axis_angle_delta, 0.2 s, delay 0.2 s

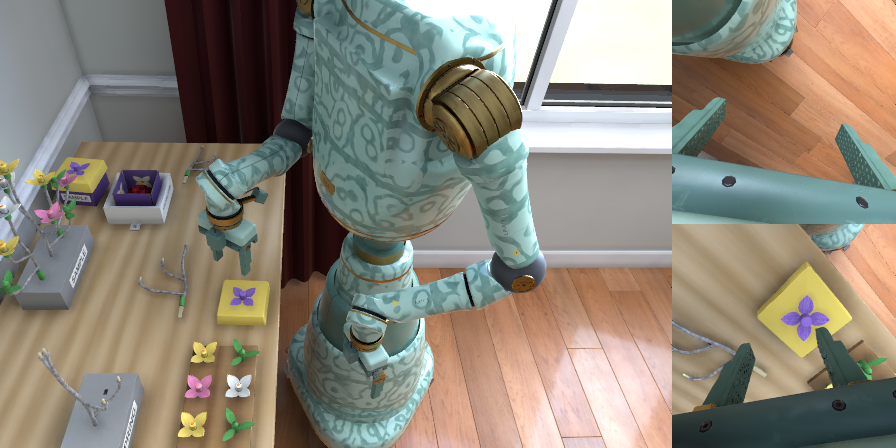R 353 -19 899, 0 0 -100, -52 85 0, 62. L 157 220 691, -1 0 -100, 0 100 0, 110. Base. Camera 536 736 1752, -35 -62 -70, -89 45 4

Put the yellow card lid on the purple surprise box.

right position: -0.9 3.0 -0.2; rotation: -0.01 0.01 1.00 1.0
left position: 0.0 0.0 0.0
base: 0.0 0.0 0.0
